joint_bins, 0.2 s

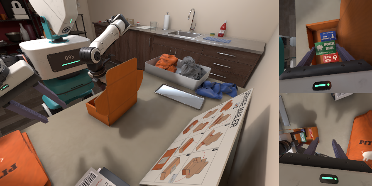R joints 118 51 -95 83 -53 95 -134, 475 -218 198, -2 42 -91, -13 -90 -42, 60. L joints 125 3 -116 85 -56 93 -14, 418 62 87, -5 34 -94, 99 13 0, 89. Torso joints 206. Base. Camera 891 -269 495, -53 63 -57, 75 66 2

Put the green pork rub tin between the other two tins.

128 128 128 129 128 128 128 120 119 127 122 134 121 117 136 161 128 128 128 128
